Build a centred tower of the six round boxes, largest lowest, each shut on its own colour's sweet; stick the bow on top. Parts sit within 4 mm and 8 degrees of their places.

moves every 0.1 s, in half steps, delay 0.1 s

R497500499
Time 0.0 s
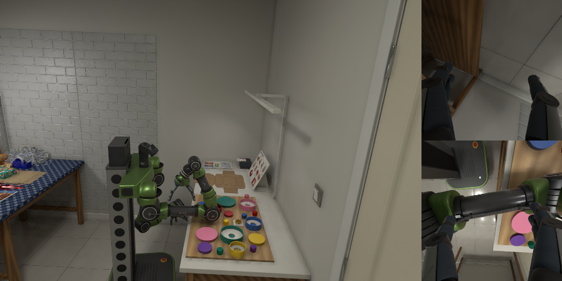C516 R464691594500600500599500515126t500425646i512574647m488574647e509716602 L442835750527588539406533491126t500575645i512426647m488426647e380793673

R497496499 L500496500
R497490499e500492500 L500490500e500490500
R498478501e500480500 L498478501e500478500
R498464501e500466500 L497464499e500464500
R498452501e500454500 L497452499e500454500
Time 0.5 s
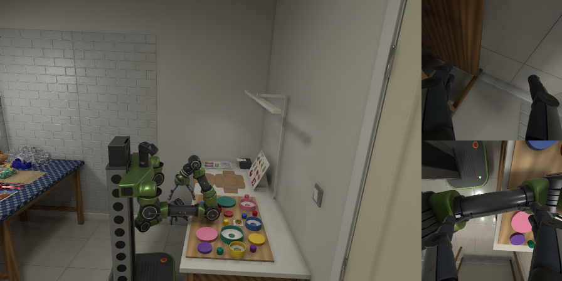C516 R464689594500600500599500515126t500425646i512574647m488574647e509715602 L442833751527588539406533491126t500575645i512426647m488426647e380792673

R497440499e500442500 L499440498e501448502
R497432499e502432499 L500430500e501444502
R497430499e502432499 L500430500e503442501
R497434499e500436500 L500434500e503442501
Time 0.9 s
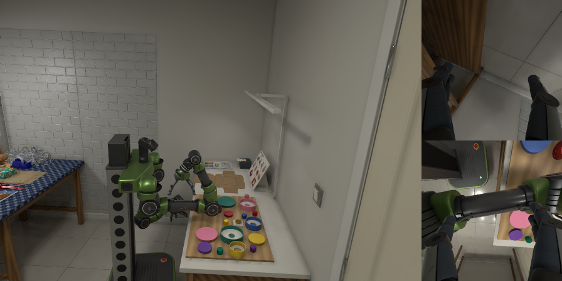C516 R464680594500600500599500515126t500425646i512574647m488574647e509707602 L442824750527588539406533491126t500575645i512426647m488426647e380785673

R497440499e500442500 L500440500e500442500
R498442501e500444500 L500442500e500442500
R498442501e500444500 L500440500e500442500
R498442501e500444500 L498442501e500442500
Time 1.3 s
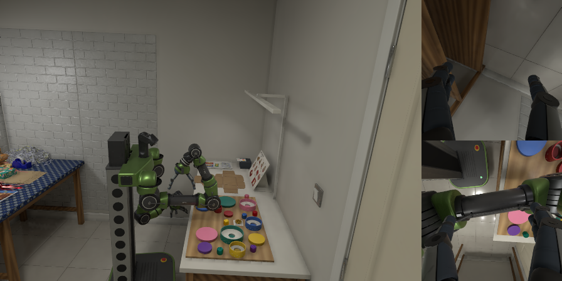C516 R464671594500600500599500515126t500425646i512574647m488574647e509697602 L442815750527588539406533491126t500575645i512426647m488426647e380776673

R497440499e500442500 L498440501e500442500
R499442498e499444498 L498442501e500442500
R499440498e499442498 L499440498e500442500
R497442499e500444500 L499442498e500442500
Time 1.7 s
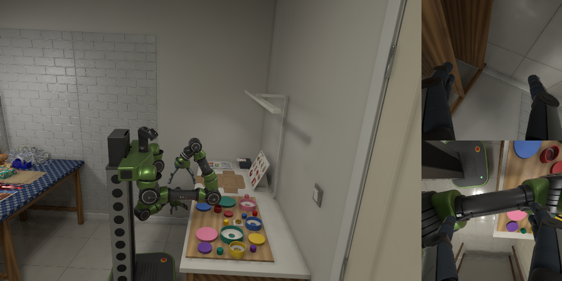C516 R464662594500600500599500515126t500425646i512574647m488574647e509688602 L442806751527588539406533491126t500575645i512426647m488426647e380767673

R497444499e500444500 L499444498e500442500
R497442499e500444500 L498442501e500442500
R498442501e500444500 L498442501e500442500
R498440501e500442500 L498440501e500442500
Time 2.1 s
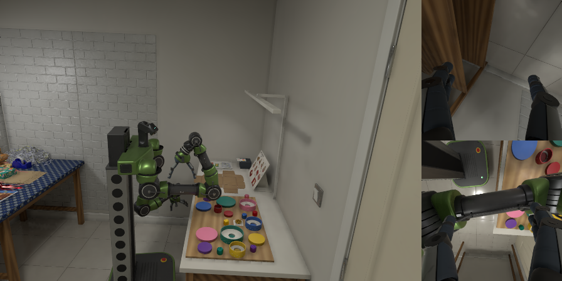C516 R464653594500600500599500515126t500425646i512574647m488574647e509679602 L442798750527588539406533491126t500575645i512426647m488426647e380759673

R498442501e500444500 L500442500e500442500
R497442499e500444500 L500440500e500442500
R497442499e500444500 L500442500e500442500
R497440499e500442500 L500440500e500442500
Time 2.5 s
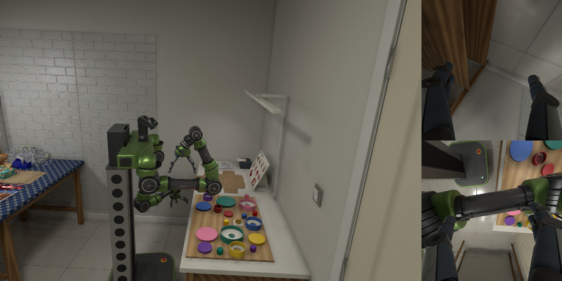C516 R464644594500600500599500515126t500425646i512574647m488574647e509671602 L442789751527588539406533491126t500575645i512426647m488426647e380750673

R497442499e500444500 L497442499e500440500
R497444499e500446500 L497444499e500440500
R497452499e497454499 L497452499e497440499
R497464499e497466499 L500464500e499452498
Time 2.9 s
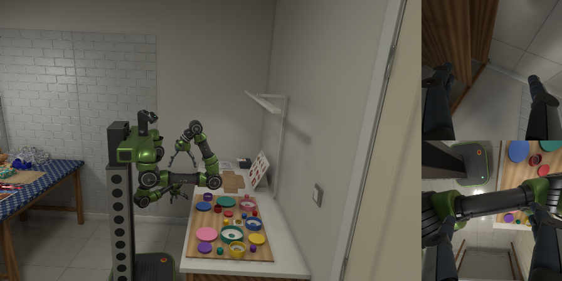C516 R464636594500600500599500515126t500425646i512574647m488574647e509662602 L442780750527588539406533491126t500575645i512426647m488426647e380741673

R497476499 L500476500e500468500
hold
hold
hold
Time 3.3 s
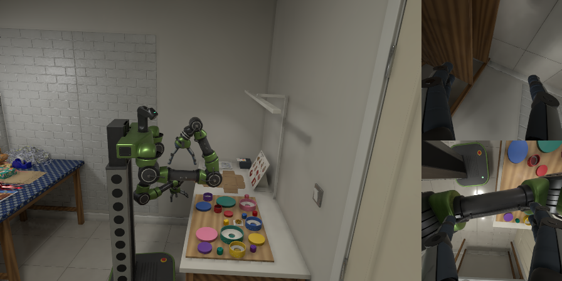C516 R464632594500600500599500515126t500425646i512574647m488574647e509658602 L442777750527588539406533491126t500575645i512426647m488426647e380735673

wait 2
R498492501e500494500 L497492499e500494500
R498482501e500484500 L497482499e500484500
R498470501e500472500 L497470499e500470500
R497456499e500458500 L498456501e500458500
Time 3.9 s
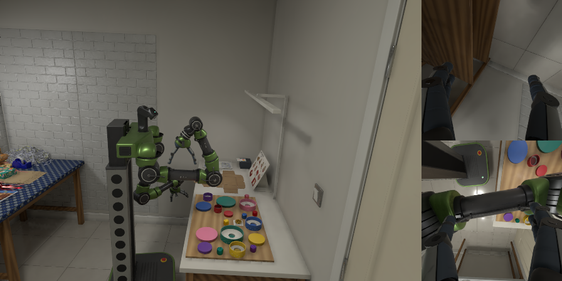C516 R464632594500600500599500515126t500425646i512574647m488574647e509657602 L442776750527588539406533491126t500575645i512426647m488426647e380734673

R497444499e500446500 L498444501e501448502
R497432499e502434499 L498432501e503444501
R497428499e502430499 L500428500e503442503
R497432499e502432499 L499430498e501442502
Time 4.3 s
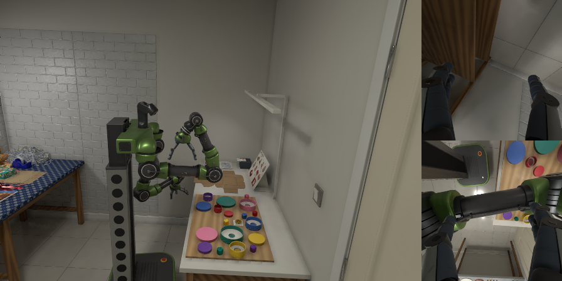C516 R464624594500600500599500515126t500425646i512574647m488574647e509649602 L442768751527588539406533491126t500575645i512426647m488426647e380727673

R497436499e500438500 L499436498e501442502
R497442499e500444500 L499442498e500442500
R497442499e500444500 L498442501e500442500
R497440499e500442500 L498440501e501442502
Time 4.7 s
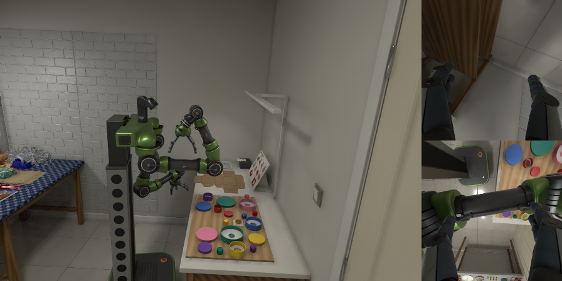C516 R465614594500600500599500515126t500425646i512574647m488574647e509639602 L442758750527588539406533491126t500575645i512426647m488426647e380718673

R497440499e500442500 L498440501e501442502
R497442499e500444500 L498442501e500442500
R497442499e500444500 L500440500e501442502
R497442499e500444500 L499442498e500440500
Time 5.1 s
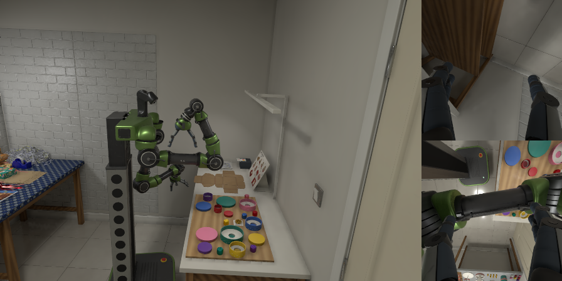C516 R465605594500600500599500515126t500425646i512574647m488574647e509630602 L442749751527588539406533491126t500575645i512426647m488426647e380709673

R497440499e500442500 L499440498e500440500
R497440499e500442500 L497440499e500440500
R497438499e500440500 L498438501e500440500
R498440501e500442500 L498438501e500440500
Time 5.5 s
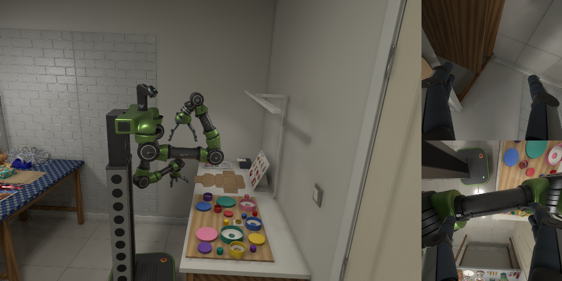C516 R465596594500600500599500515126t500425646i512574647m488574647e509621602 L442740750527588539406533491126t500575645i512426647m488426647e380700673

R498438501e500440500 L498438501e501440502
R496438501e500440500 L497438499e501440502
R496440499e500442500 L497440499e500440500
R496440499e500440500 L497438499e501440502
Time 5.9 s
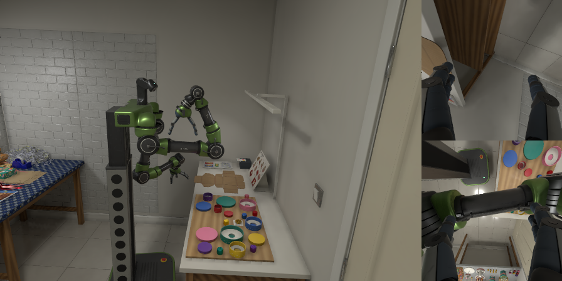C516 R465587594500600500599500515126t500425646i512574647m488574647e509612602 L442731751527588539406533491126t500575645i512426647m488426647e380691673

R497442499e500444500 L500442500e501440502
R497444499e499446498 L500444500e500440500
R497452499e497454499 L500452500e500440500
R497464499 L497462499e500452500
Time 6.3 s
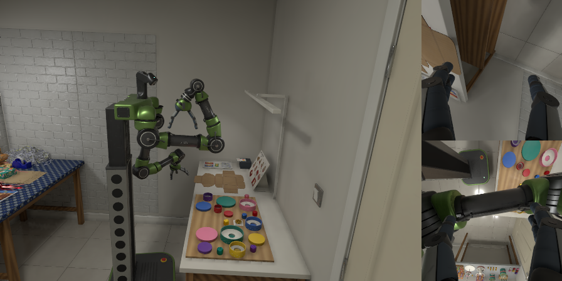C516 R464579594500600500599500515126t500425646i512574647m488574647e509603602 L442723750527588539406533491126t500575645i512426647m488426647e380682673

R497476499 L497476499e500468500
hold
hold
hold
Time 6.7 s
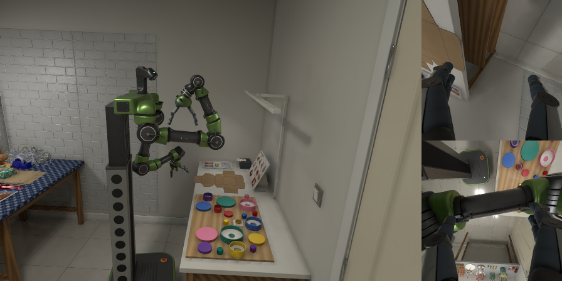C516 R464574594500600500599500515126t500425646i512574647m488574647e509599602 L442718750527588539406533491126t500575645i512426647m488426647e380676673

hold
L504498505499508498500t500494500i500506500m500506500
L509498512497518499500t500488500i500512500m500512500
L519498523493536498500t500488500i500512500m500512500
L529498534492552501500t500489500i500511500m500511500
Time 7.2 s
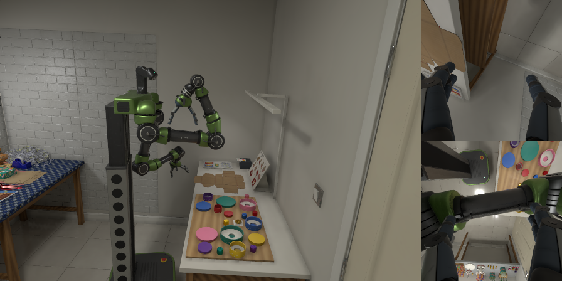C516 R465573594500600500599500515126t500425646i512574647m488574647e509599602 L442718751529588538406533494120t500569646i512432647m488432647e380676673

L539498543492568503500t500489500i500511500m500511500
L546498551493580505500t500489500i500511500m500511500
L551496558496590508500t500489500i500511500m500511500
L553496564498594511500t500489500i500511500m500511500
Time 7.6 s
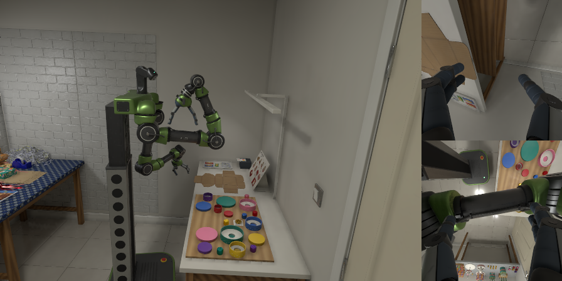C516 R465573594500600500599500515126t500425646i512574647m488574647e509599602 L448718756537590524408533522092t500555646i512446647m488446647e387678676

L555496569502598516500t500489500i500511500m500511500
L561494574505600519500t500489500i500511500m500511500
L564492577508602523500t500489500i500512500m500512500
L572488580511602526500t500497500i500503500m500503500
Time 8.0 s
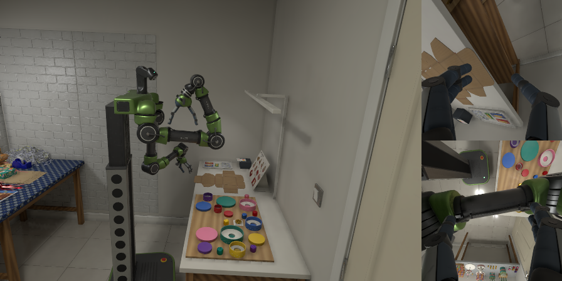C516 R465573594500600500599500515126t500425646i512574647m488574647e509598602 L457718766538593503428527563067t500542646i512459647m488459647e396680687

L579484582516600526500t500489498i500509499m500509499
L588478583518598527500t500498499i500502499m500502499
L598470582519598529500t500490498i500508499m500508499
L607464578521596529500t500501500i500500501m500500501
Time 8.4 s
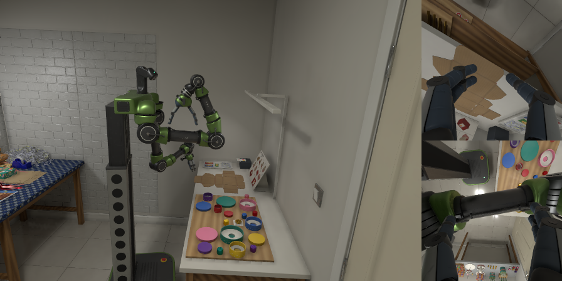C516 R465573594500600500599500515126t500425646i512574647m488574647e509598602 L468716778523597492467515593048t500533645i512467646m488467646e408679701

L604462569520586527500t500501501i500500501m500500501
L594462555519572523500
L571470538516552515500i500499500m500499500
L549476523512534510500
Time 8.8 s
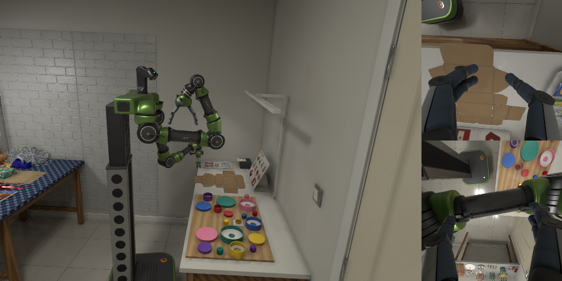C516 R465573594500600500599500515126t500425646i512574647m488574647e509598602 L484712789505600495512504599048t500533645i512468647m488468647e421675713

L526486512
hold
L504494501502504499500
hold
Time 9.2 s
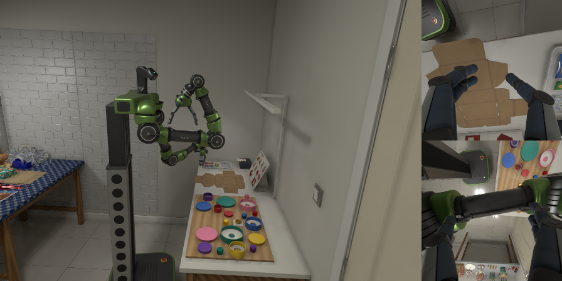C516 R464573594500600500599500515126t500425646i512574647m488574647e509598602 L490709793500600500526500596049t500534646i512467647m488467647e425673717

hold
L497498497
hold
B501495494
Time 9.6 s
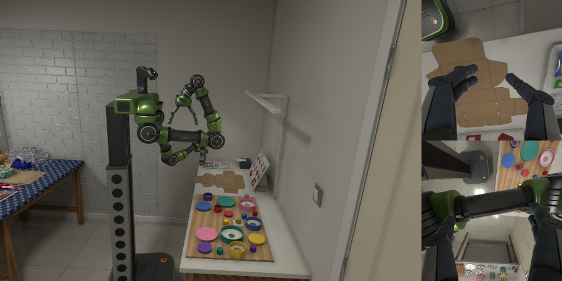C516 R465573594500600500599500515126t500425646i512574647m488574647e509598602 L490709793500600500527500596049t500534646i512467647m488467647e425673716

B502488483
B503478469
B503469456
B504460445
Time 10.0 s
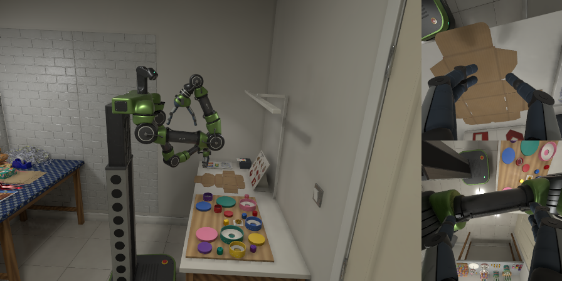C516 R464573588500600499599500511126t500425646i512574647m488574647e509598593 L498709785500600499532500595049t500534646i512467647m488467647e430673710

L499494492 B504453436
B505448429
B505444423
B505442419
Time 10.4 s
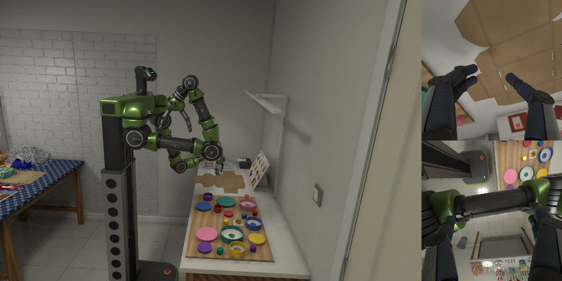C516 R458573551500600500600500491126t500425646i512574647m488574647e504598554 L531709738500600500550500587049t500534646i512467647m488467647e447673684

B504441418
B504442419
B504444422
B504448427
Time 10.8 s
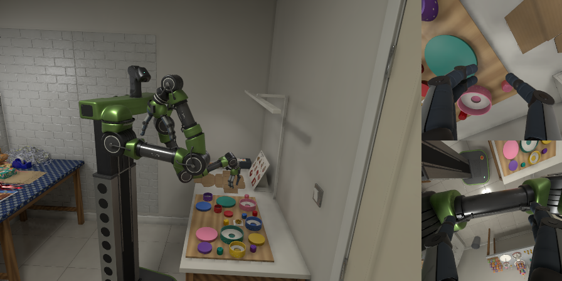C516 R441573515500600500595500468126t500425646i512574647m488574647e487598507 L555709680500600500568500573049t500534646i512467647m488467647e461673647

B504453435
B504460444
B504468455
B503477467
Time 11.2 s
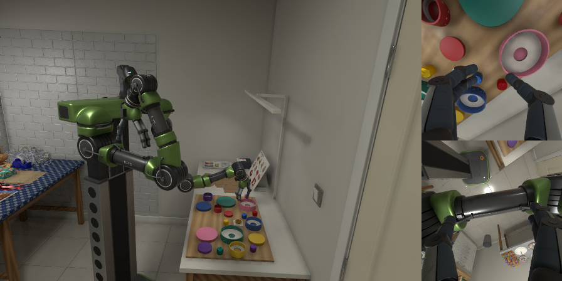C516 R423573488500600500588500452126t500425646i512574647m488574647e466598472 L564708631500600500580500560049t500534646i512467647m488467647e466673613

B502486480
hold
hold
hold
